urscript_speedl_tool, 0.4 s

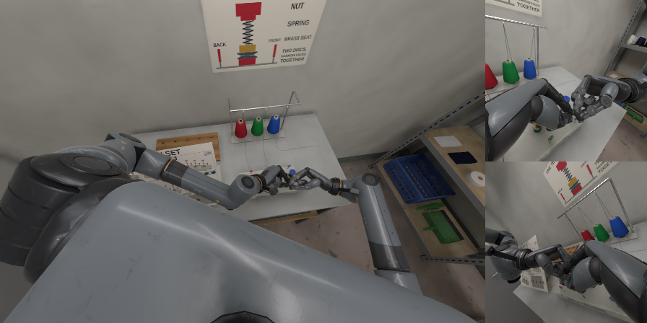R 186 587 210, -90 28 -32, -36 -8 93, 0, tips 16 41 123, 24 50 124, 6 44 69, -13 41 61. L 171 608 226, 69 70 -18, -25 -1 -97, 0, tips 16 -42 123, 24 -51 125, 6 -44 69, -13 -41 61. Base. Head 22 62. Camera 742, 0 88 47, 100 0 0

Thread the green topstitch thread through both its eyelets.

speedl(in_tool([0.000, 0.000, 0.000, 0.00, 0.00, 0.00]), a=5) # right
rq_move(245) # right
set_thumb([0.001, -0.032, 0.001]) # right
set_index([0.005, 0.035, 0.003]) # right
set_middle([0.000, 0.000, 0.015]) # right
set_ring([0.000, -0.003, 0.013]) # right
speedl(in_tool([0.000, 0.000, 0.000, 0.00, 0.00, 0.00]), a=5) # left
rq_move(255) # left
set_thumb([0.000, 0.000, 0.000]) # left
set_index([0.000, 0.000, 0.000]) # left
set_middle([0.000, 0.000, 0.000]) # left
set_ring([0.000, 0.000, 0.000]) # left
set_base([0.000, 0.000, 0.000])
set_head([0.00, 0.00])
